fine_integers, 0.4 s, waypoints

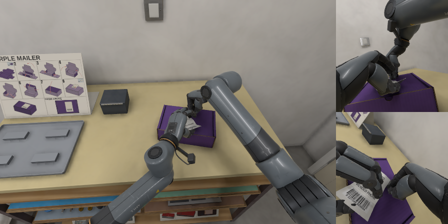R 647 -13 940, -9 6 -99, 75 66 -3, 0, tips 16 41 122, 24 49 124, 6 49 123, -13 51 120. L 568 -12 967, 66 -47 -58, -71 -15 -68, 39, tips 17 -14 123, 26 -70 125, 6 -69 125, -15 -69 121. Base. Camera 130 13 1443, 70 11 -70, 15 -99 0
64744,-1251,94038,-12546,-27571,-285,0,1566,4051,12169,2361,4868,12422,560,4899,12297,-1293,5088,12026,56836,-1164,96699,-18257,19233,-13372,3876,1737,-1433,12275,2558,-6971,12503,560,-6946,12460,-1459,-6950,12109,0,0,0

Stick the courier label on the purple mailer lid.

64701,-1307,93665,-12538,-27506,-245,0,2066,7051,10669,2261,3268,11522,560,4199,11997,-1293,5126,12050,53465,-1059,96545,-18026,19390,-13094,3515,1658,-1955,12394,2527,-6989,12501,560,-6962,12457,-1459,-7050,12109,1,0,1
